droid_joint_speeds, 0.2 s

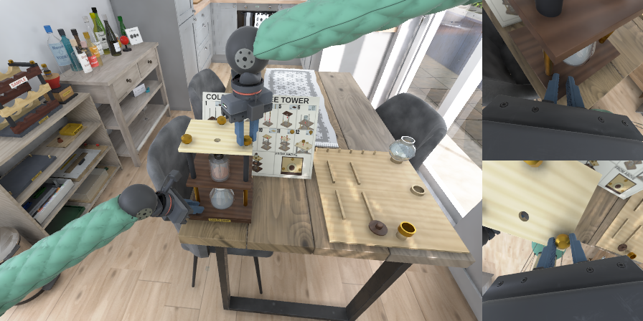R joints 125 33 -121 120 110 -68 50, 632 -68 294, 1 0 -100, 42 -91 1, 27. L joints 27 47 -48 129 47 -58 7, 623 85 43, 41 -59 -70, -82 -57 0, 16. Torso joints 640. Base. Camera 143 -7 648, 75 -7 -66, -9 -100 0

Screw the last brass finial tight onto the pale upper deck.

[0.18, -0.11, -0.23, -0.02, 0.16, 0.18, 1.83, 0.82, 0.00, 0.00, 0.00, 0.00, 0.00, 0.00, 0.00, 0.86, 0.001, 0.000, 0.000, 0.00]
